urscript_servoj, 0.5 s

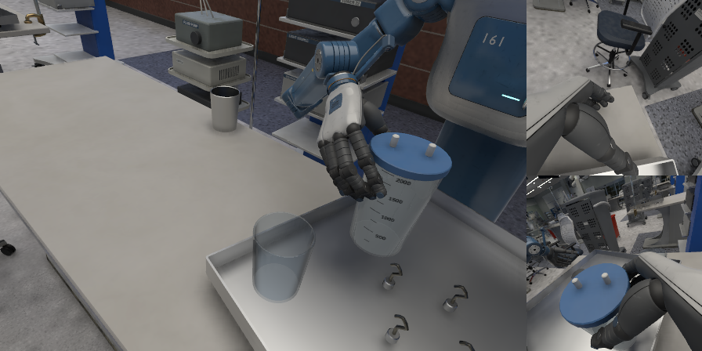R joints 16 37 -22 138 57 -68 60, 523 -27 204, -18 75 -64, 98 21 -2, 122, tips 23 -8 177, 30 139 180, 7 132 178, -18 133 172, -39 134 152. L joints 18 49 -11 105 27 -81 129, 792 533 100, 69 -33 -65, -2 -90 43, 136, tips 21 15 175, 30 -148 177, 6 -149 178, -18 -150 173, -40 -147 146. Torso joints 438. Camera 1074 184 547, -58 -57 -58, -74 66 9
servoj([0.2738, 0.6382, -0.3784, 2.4061, 0.9943, -1.1900, 1.0489]) # right
rq_move(26) # right
set_thumb([0.023, -0.008, 0.177]) # right
set_index([0.030, 0.139, 0.180]) # right
set_middle([0.007, 0.132, 0.178]) # right
set_ring([-0.018, 0.133, 0.172]) # right
set_little([-0.039, 0.134, 0.152]) # right
servoj([0.3175, 0.8573, -0.1877, 1.8291, 0.4636, -1.4050, 2.2557]) # left
rq_move(0) # left
set_thumb([0.021, 0.015, 0.175]) # left
set_index([0.030, -0.148, 0.177]) # left
set_middle([0.006, -0.149, 0.178]) # left
set_ring([-0.018, -0.150, 0.173]) # left
set_little([-0.040, -0.147, 0.146]) # left
set_torso([0.438])

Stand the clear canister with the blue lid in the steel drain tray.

servoj([0.2792, 0.6404, -0.3759, 2.4087, 0.9970, -1.1992, 1.0567]) # right
rq_move(19) # right
set_thumb([0.024, -0.011, 0.176]) # right
set_index([0.030, 0.143, 0.179]) # right
set_middle([0.007, 0.136, 0.178]) # right
set_ring([-0.018, 0.137, 0.172]) # right
set_little([-0.039, 0.137, 0.151]) # right
servoj([0.3169, 0.8580, -0.1868, 1.8308, 0.4639, -1.4062, 2.2563]) # left
